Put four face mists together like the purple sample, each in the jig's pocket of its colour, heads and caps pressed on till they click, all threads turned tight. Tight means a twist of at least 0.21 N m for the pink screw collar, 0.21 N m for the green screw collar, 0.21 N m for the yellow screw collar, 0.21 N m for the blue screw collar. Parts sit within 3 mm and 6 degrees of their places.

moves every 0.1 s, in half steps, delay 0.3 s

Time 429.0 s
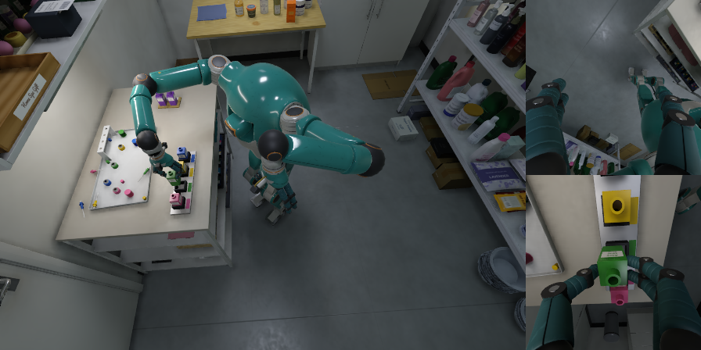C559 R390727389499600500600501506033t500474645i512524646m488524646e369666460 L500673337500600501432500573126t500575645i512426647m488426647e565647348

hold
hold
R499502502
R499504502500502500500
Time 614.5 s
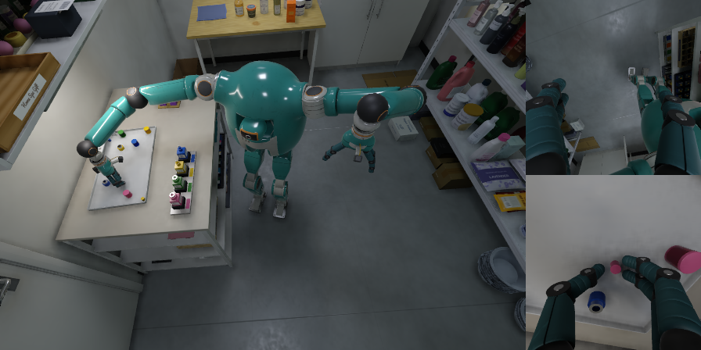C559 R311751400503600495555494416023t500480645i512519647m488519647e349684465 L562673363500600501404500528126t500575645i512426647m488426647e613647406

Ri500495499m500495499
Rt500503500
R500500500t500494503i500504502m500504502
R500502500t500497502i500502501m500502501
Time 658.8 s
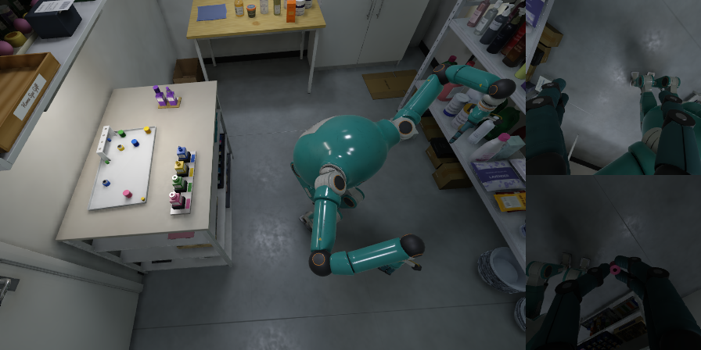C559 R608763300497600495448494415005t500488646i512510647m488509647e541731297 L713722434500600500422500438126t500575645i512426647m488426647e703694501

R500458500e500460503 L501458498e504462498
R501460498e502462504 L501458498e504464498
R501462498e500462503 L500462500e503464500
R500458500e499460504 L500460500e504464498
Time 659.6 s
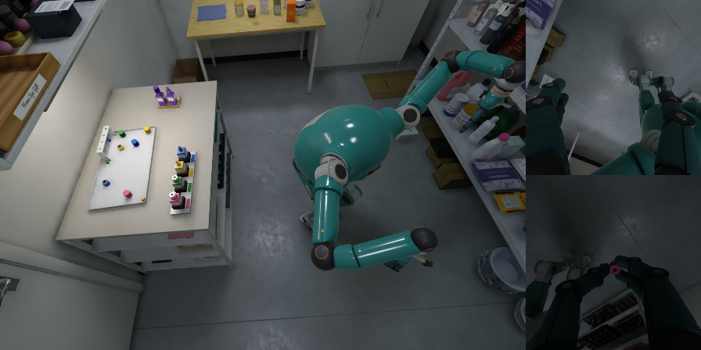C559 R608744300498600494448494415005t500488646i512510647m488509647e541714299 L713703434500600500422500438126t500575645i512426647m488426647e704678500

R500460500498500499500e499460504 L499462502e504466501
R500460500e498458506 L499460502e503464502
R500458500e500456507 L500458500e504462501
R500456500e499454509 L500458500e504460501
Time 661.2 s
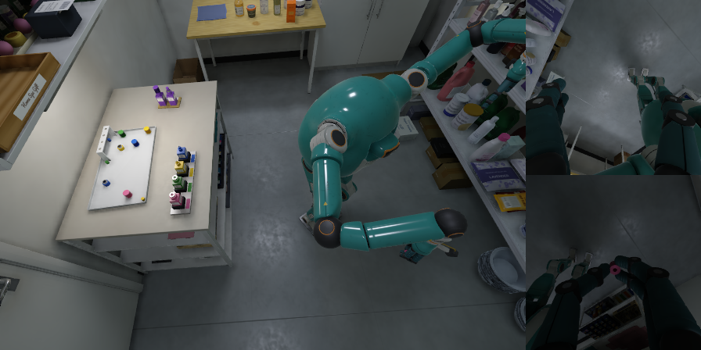C559 R608714300497600495448494415005t500488646i512510647m488509647e540680308 L713673434500600500422500438126t500575645i512426647m488426647e708649499

hold
hold
hold
B499499498
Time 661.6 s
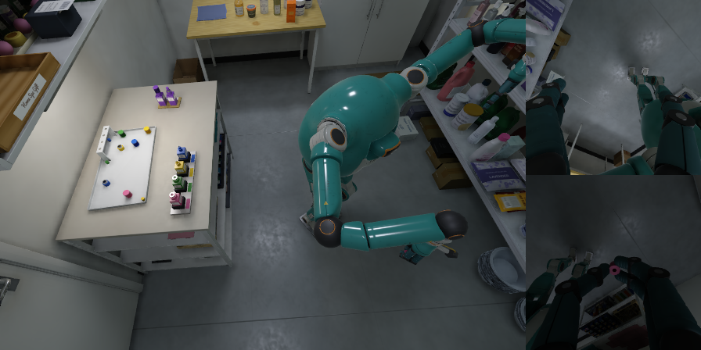C559 R608715300497600495448495415005t500487646i512509646m488509646e540681308 L713673434499600501422500438126t500575645i512426647m488426647e709649499

B498496494
B497493489
R498498499 B495489485
B493486480
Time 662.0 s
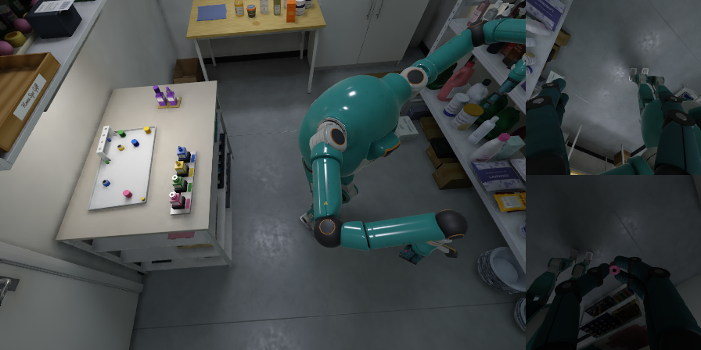C559 R607714300497600495447494415005t500487646i512509646m488509646e538681308 L713673433499600501421500438126t500575645i512426647m488426647e708649498

B491483475
B490480469
Ri500496499m500496499 B488477465
B487475461
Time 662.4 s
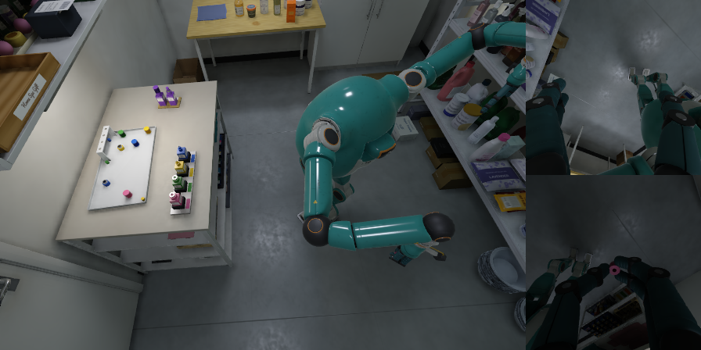C559 R592714298497600495442494419005t500487646i512509646m488509646e524681310 L706673424499600501418500443126t500575645i512426647m488426647e706649489

B485472458
B484470454
B483468452
B482466448
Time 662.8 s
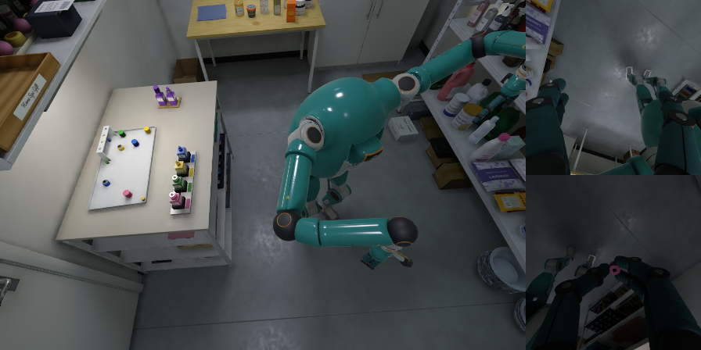C559 R564714296496600496433494426005t500488646i512510647m488509647e498681316 L692673408499600501412500453126t500575645i512426647m488426647e699649473

B482465447
B481465445
B480464443
B480463443
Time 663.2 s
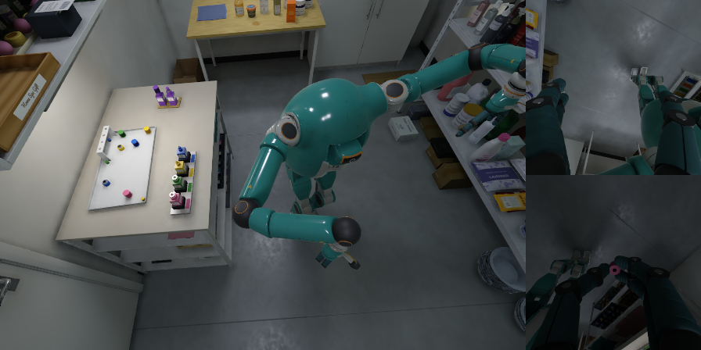C559 R532714299496600496424494436005t500488646i512510647m488509647e465681329 L673673392499600501406500466126t500575645i512426647m488426647e688649453

B480462443
B479462442
B480463443
B480463444
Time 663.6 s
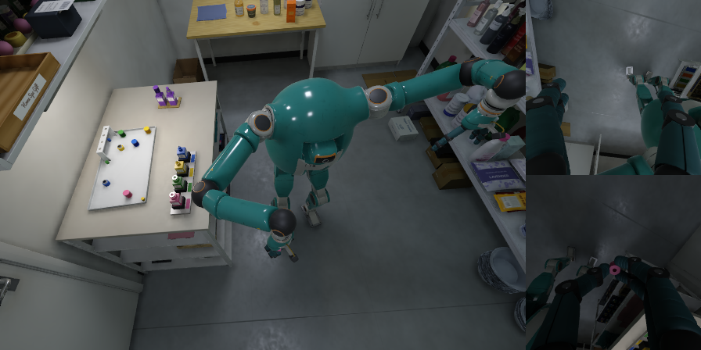C559 R486714310495600497413494452005t500488646i512510647m488509647e430681350 L643673374499600501401500484126t500575645i512426647m488426647e671649433

B481464445
B481466447
B482467450
B483468452
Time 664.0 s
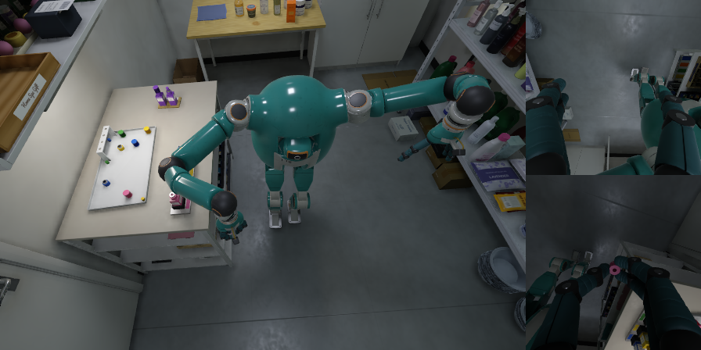C559 R448714327495600498406495468005t500488646i512510647m488509647e400681376 L613673363500600501400500502126t500575645i512426647m488426647e652649416

B485471455
B486473458
B487475461
B488478466
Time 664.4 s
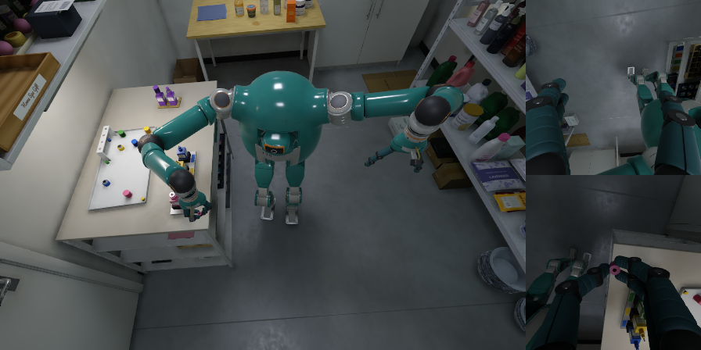C559 R418714347495600499402495482005t500488646i512510647m488509647e378681402 L587673358500600501401500516126t500575645i512426647m488426647e633649405

B490480470
B492483475
B493486479
B495490484
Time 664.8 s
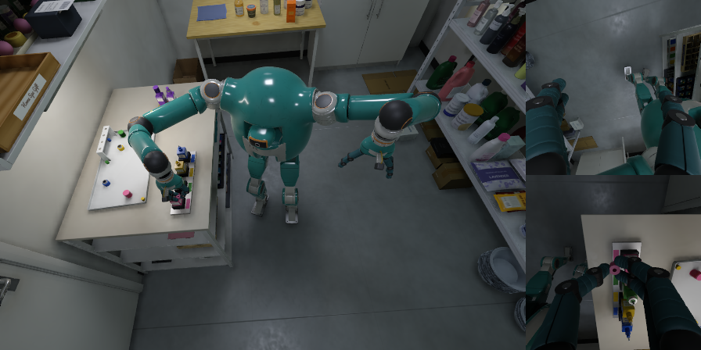C559 R398714364495600499400495493005t500488646i512510647m488509647e364681423 L568673357500600501404500527126t500575645i512426647m488426647e618649398

B497493489
B498496495
hold
hold
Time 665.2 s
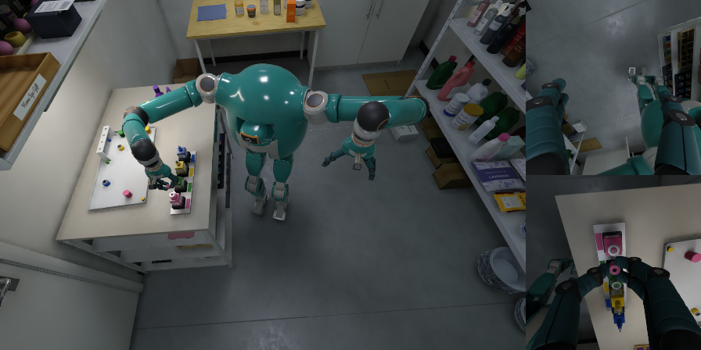C559 R390714372495600500400495498005t500488646i512510647m488509647e359681434 L559673357500600501405500532126t500575645i512426647m488426647e611649396

hold
hold
hold
R486506510503484502500e492482514
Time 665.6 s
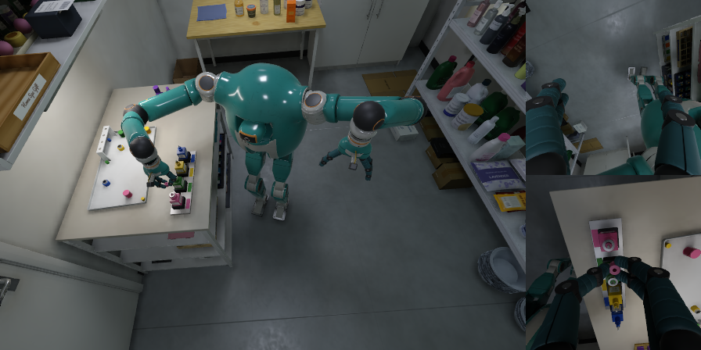C559 R389714373494600500400494498005t500488646i512510647m488509647e358681434 L558673357500600501405500532126t500575645i512426647m488426647e611649396

R472512522508466506500e488464528
R458518532513448509500e486450537
R452522537517432510500e487460535
R448526539523422509500e490474527
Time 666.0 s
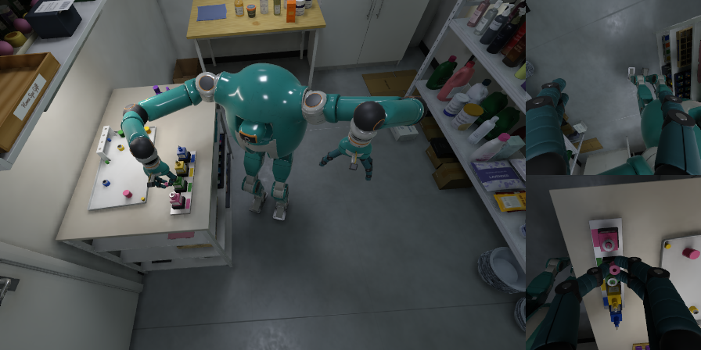C559 R387715374493600501401493489005t500488646i512510647m488509647e357677437 L558673357500600501405500532126t500575645i512426647m488426647e611649396

R448526539527414507500e493480524
R450520536530414506500e495488521
R453520535532414503500e496498517
R455522532536416501500e497496510
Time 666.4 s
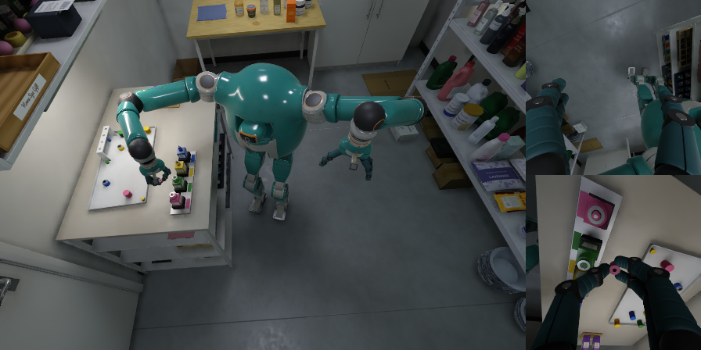C559 R377720382483598510420493440005t500488646i512510647m488509647e355670444 L558673357500600501405500532126t500575645i512426647m488426647e611649396

R455522532540416499500e498488506
R456518530541418497500e498490506
R461520531543418494500e498500506
R459518530546420491500
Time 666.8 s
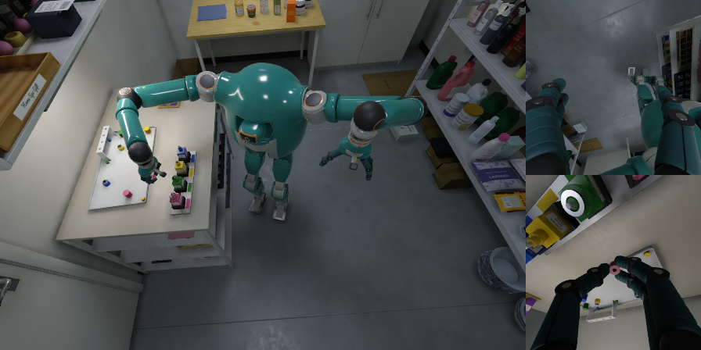C559 R366725390471594521472513405005t500488646i512510647m488509647e354668447 L558673357500600501405500532126t500575645i512426647m488426647e611649396

R459520530547424489500
R461522531551424487500e501494498
R459520530555424485500e501488498
R459518530556426483500e500496500
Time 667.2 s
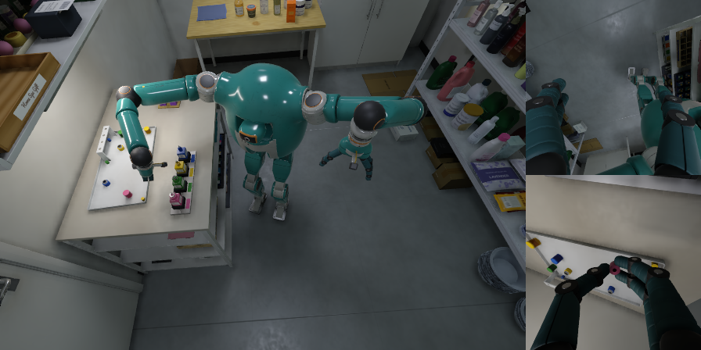C559 R357729397461587531530544415005t500488646i512510647m488509647e354669448 L558673357500600501405500532126t500575645i512426647m488426647e611649396

R461520531556430481500
R459520530559432478500
R458522532562436478500t500507497i500497499
R457522533565438475500
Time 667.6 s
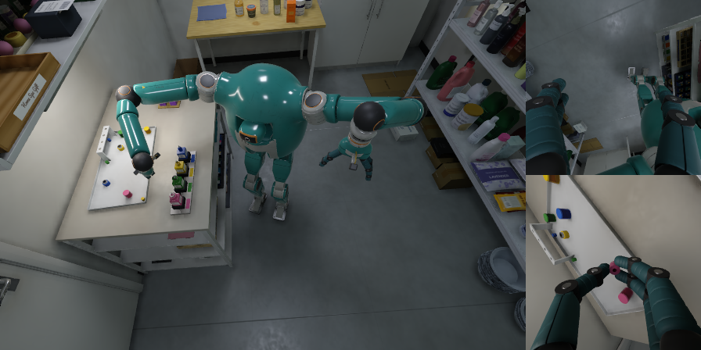C559 R346733405449576541574563476005t500488646i512510647m488509647e353668448 L558673357500600501405500532126t500575645i512426647m488426647e611649396

R457522533566440473500
R455522532566444473500
R454522534568446470500
R449524537569448468500e501504498
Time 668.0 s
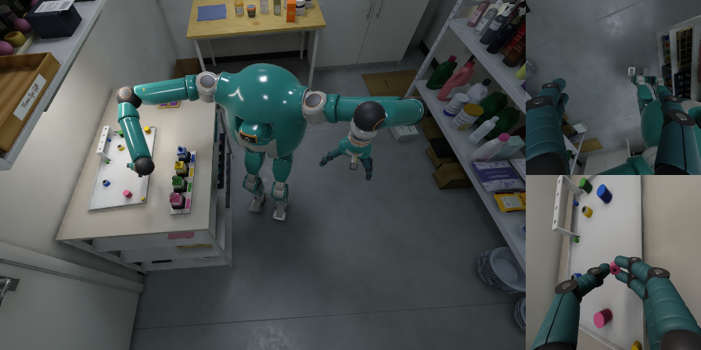C559 R338737411442565549582548532005t500488646i512510647m488509647e353670448 L558673357500600501405500532126t500575645i512426647m488426647e611649396

R448526539570452467500
R449524537566460469500
R452526537560466471500
R458518532545474478500
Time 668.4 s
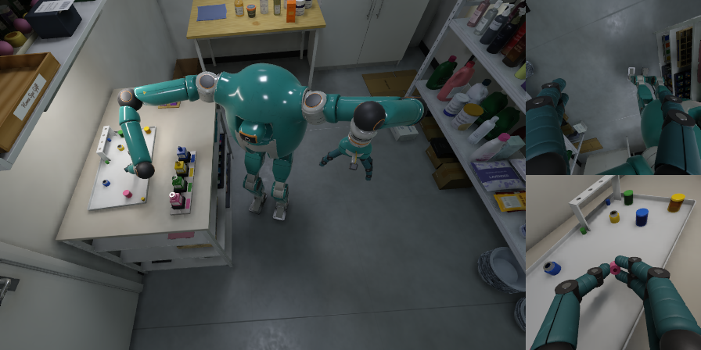C559 R327742419435552555565501576005t500488646i512510647m488509647e353672448 L558672357500600501405500532126t500575645i512426647m488426647e611649396

R471512524530482485500
R486506512516492492500
R496502502
hold
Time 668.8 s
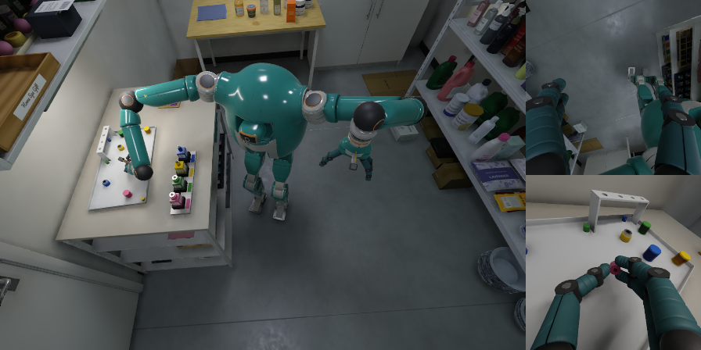C559 R317747427431541559542456579005t500488646i512510647m488509647e353674448 L558673357500600501405500532126t500575645i512426647m488426647e611649396

R500500500
R500502500
R500506500
R500510500500498500500
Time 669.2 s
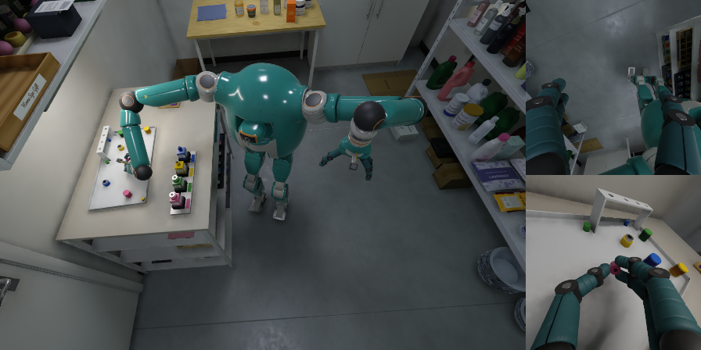C559 R316747427431541560541454579005t500488646i512510647m488509647e353674448 L558673357500600501405500532126t500575645i512426647m488426647e611649396

R500510500
R502510501
R502512501
R500512500
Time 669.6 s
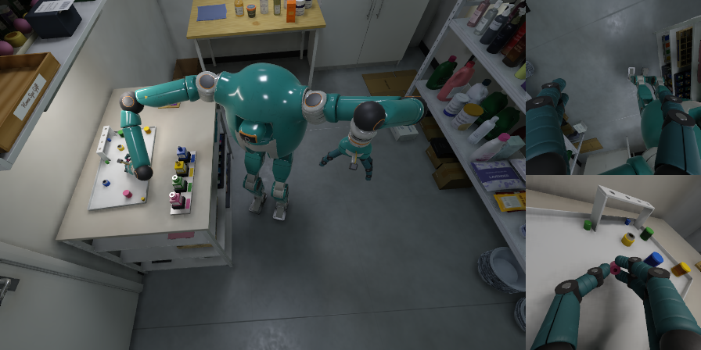C559 R316749427430541559540454579005t500488646i512510647m488509647e353675448 L558673357500600501405500532126t500575645i512426647m488426647e611649396

R500512500
R503510500
hold
R500500500
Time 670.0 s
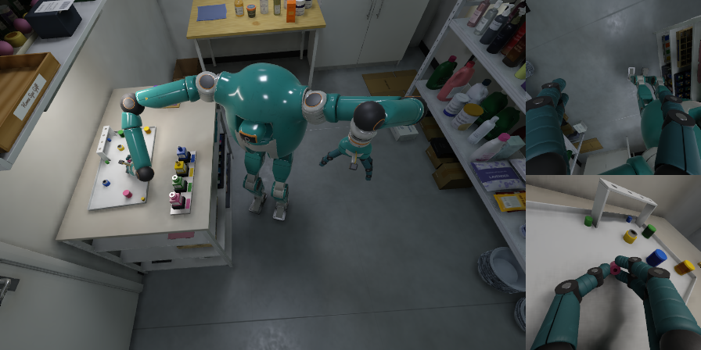C559 R316751427430541559540454579005t500488646i512510647m488509647e353677447 L558673357500600501405500532126t500575645i512426647m488426647e611649396

Rt500505498i500495498
hold
hold
hold
hold
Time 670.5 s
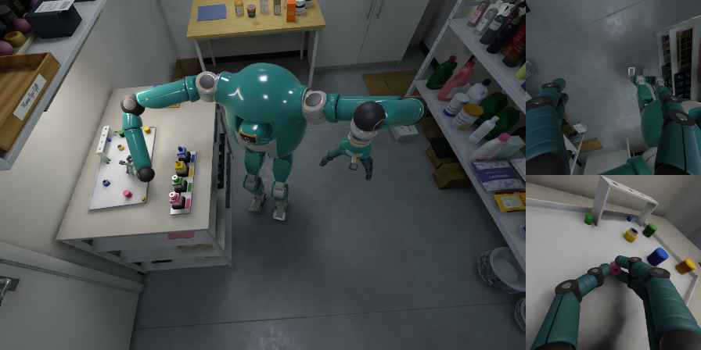C559 R316751427430541559540454579005t500489646i512510647m488510647e353677447 L558673357500600501405500532126t500575645i512426647m488426647e611649396

Rt500503499i500497499m500496499
Rt500501500i500499500m500499500
R501500498t500499500i500501500m500501500
Rt500498500i500502500m500502500
Rt500496500i500503500m500503500
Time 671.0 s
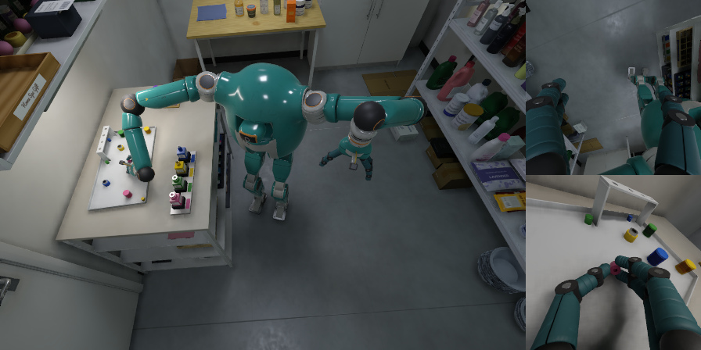C559 R316751427430541559540454579006t500488646i512511647m488510648e353677447 L558673357500600501405500532126t500575645i512426647m488426647e611649396

Rt500495500i500505500m500505500
Rt500491500i500508499m500508499
Rt500490500i500505499m500506499
Rt500490501
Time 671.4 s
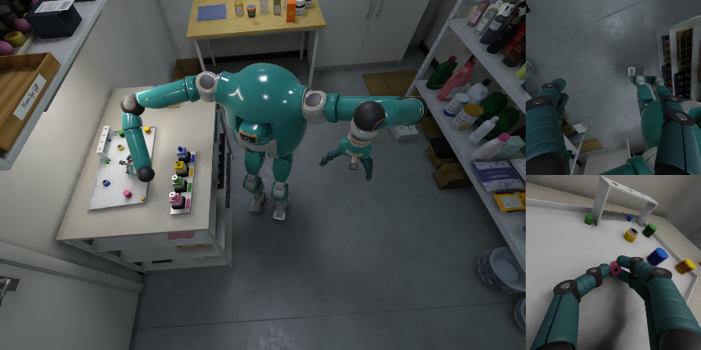C559 R316751427430541559540454579010t500487645i512514647m488513648e354677447 L558673357500600501405500532126t500575645i512426647m488426647e611649396

Rt500491501m500501500
Rt500491502
R498502499t500491502
Rt500491503
R498502499
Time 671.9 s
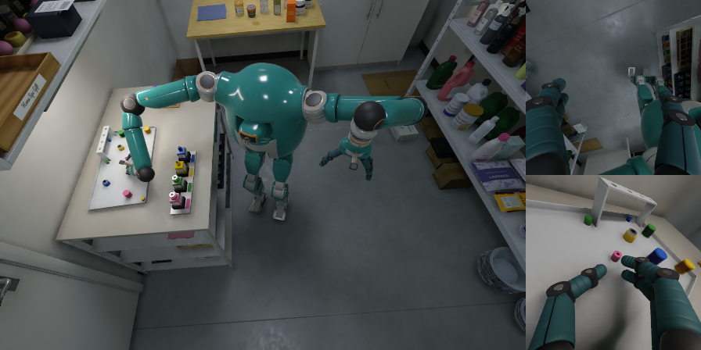C559 R316751427430541559541454579021t500482644i512519646m488519647e353677447 L558673357500600501405500532126t500575645i512426647m488426647e611649396

R500502500t500492503
R500502500
R498502499
hold
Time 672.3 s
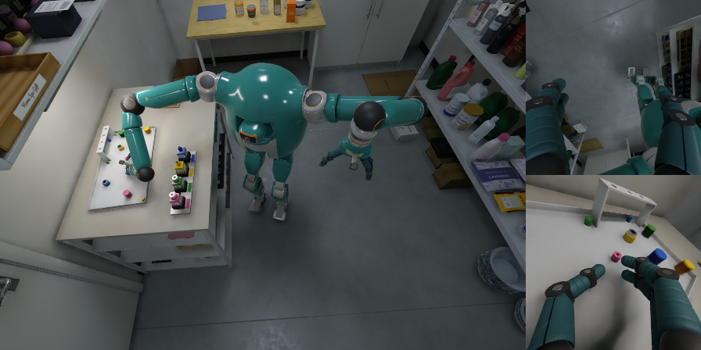C559 R317750427430541559541454579023t500479645i512519646m488519647e353677447 L558673357500600501405500532126t500575645i512426647m488426647e611649396

Rt500494502
hold
Rt500495502
R499502502500498500500t500498501
R495496507497492500500t500503499i500497499m500497499
R490494515497482500500t500508497i500495498m500494498
R480496525494472501500t500510497i500494499m500493498
R475502529494468501500i500495499
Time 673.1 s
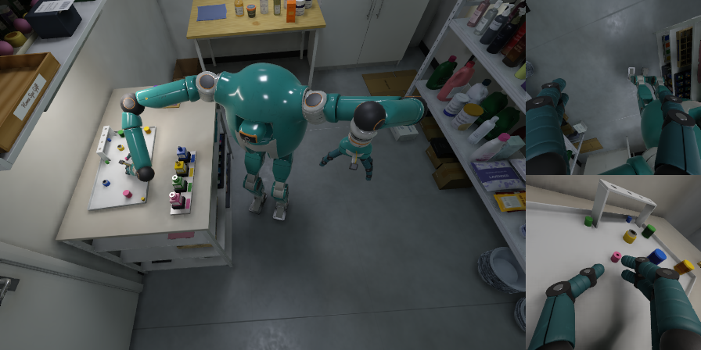C559 R316750427429541558539455580024t500478646i512519646m488519647e353676448 L558673357500600501405500532126t500575645i512426647m488426647e611649396

R475508524496480499500t500497501i500503501m500503501
R480510515497492500500t500495503i500504502
R488506506t500495502
Rt500498501
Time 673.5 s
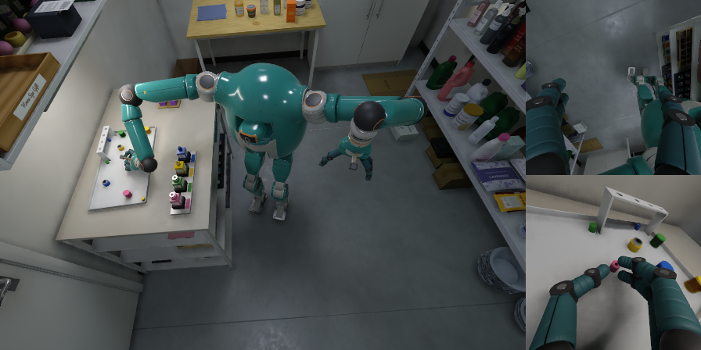C559 R311750432419542541523458588010t500487643i512513645m488513645e351671459 L558673357500600501405500532126t500575645i512426647m488426647e611649396

hold
hold
Rt500504501i500494500m500496501
Rt500504500
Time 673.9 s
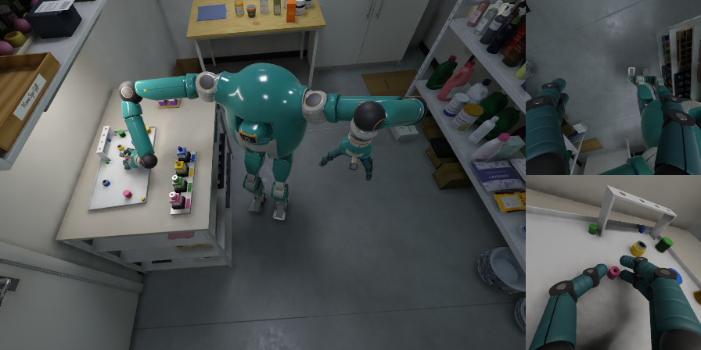C559 R310751433419542540522459589018t500483645i512517647m488517646e351671459 L558673357500600501405500532126t500575645i512426647m488426647e611649396

Rt500505500i500494500m500495500
Rt500506500i500494500m500494500
Rt500501500i500494500m500499500
Ri500494499m500499499
Rt500504498i500498499m500495498
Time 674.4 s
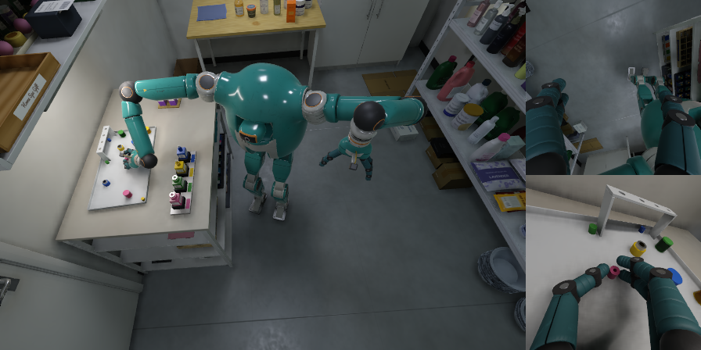C559 R310751433419542540522459588010t500486646i512511647m488514647e351672459 L558673357500600501405500532126t500575645i512426647m488426647e611649396

Rt500507498i500499499m500494498
Ri500500499
Rt500505498m500494498
hold
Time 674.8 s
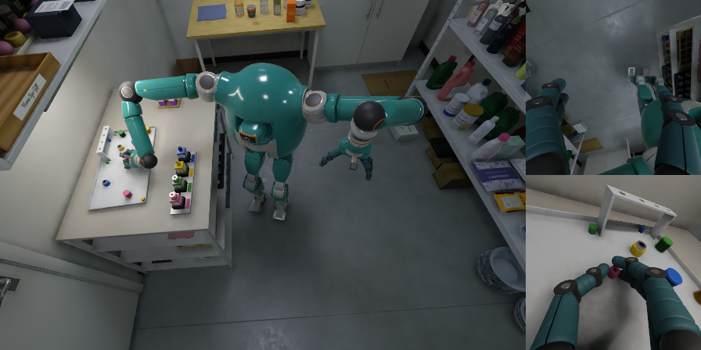C559 R310751433419542540522459588006t500487646i512506646m488514647e351672459 L558673357500600501405500532126t500575645i512426647m488426647e611649396

hold
hold
hold
R503494500495510489500
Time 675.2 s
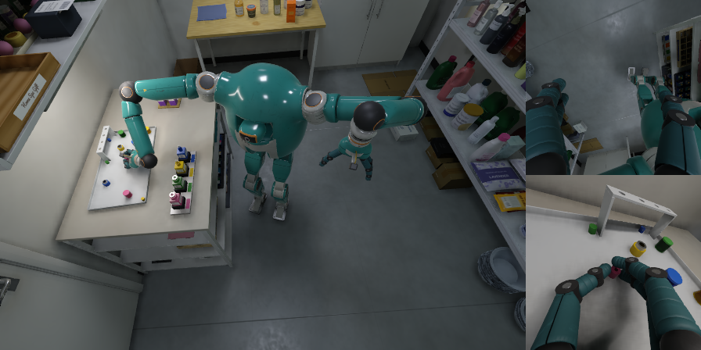C559 R310751433419542540522459588005t500489646i512506646m488514648e351672459 L558673357500600501405500532126t500575645i512426647m488426647e611649396

R507488500489522477500
R509486501485530470500
R509490501482532467500
R508492503477534467500
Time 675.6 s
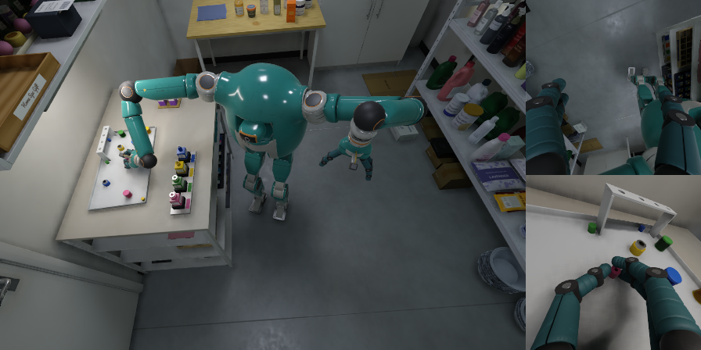C559 R310750433423548543525460588005t500489646i512506646m488514648e351669461 L558673357500600501405500532126t500575645i512426647m488426647e611649396

R509494504476534468500
R509496504474534471500
R511498505471534472500
R510498507470534474500
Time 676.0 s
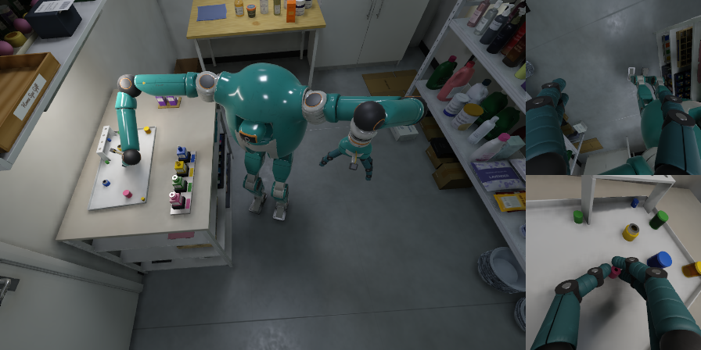C559 R313749434450571550537465586005t500489646i512506646m488514648e351665466 L558673357500600501405500532126t500575645i512426647m488426647e611649396

R510498507469534475500
R511500508466534478500
R513500509465534480500
R513500509466532483500
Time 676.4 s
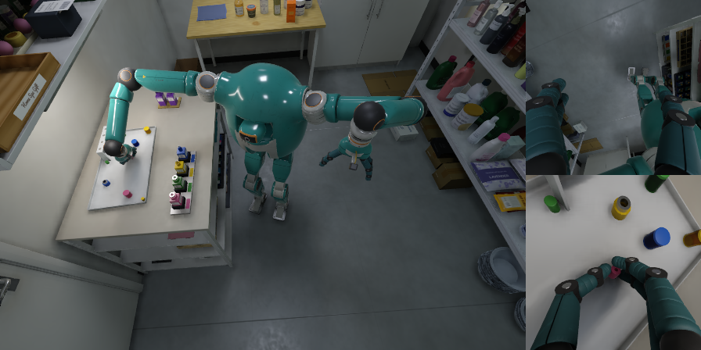C559 R316749435478588542552475581005t500489646i512506646m488514648e352662473 L558673357500600501405500532126t500575645i512426647m488426647e611649396

R513500509463528483500
R509504509462518485500
R504508508465510487500
R502508504480504493500
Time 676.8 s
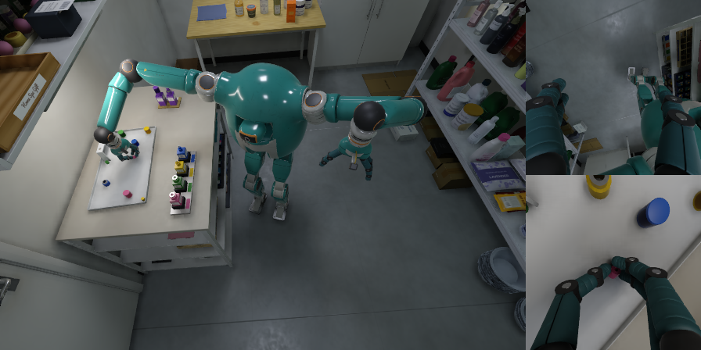C559 R320749436501599516570488571005t500489646i512506646m488514648e354658484 L558673357500600501405500532126t500575645i512426647m488426647e611649396

R500506503494500498500
R500504500
R499504502
R499502504
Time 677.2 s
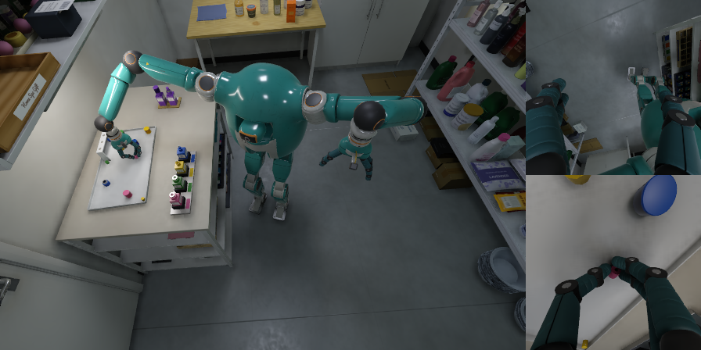C559 R320751437508600499572495569005t500489646i512506646m488514648e355656489 L558673357500600501405500532126t500575645i512426647m488426647e611649396

R499502504
hold
hold
hold
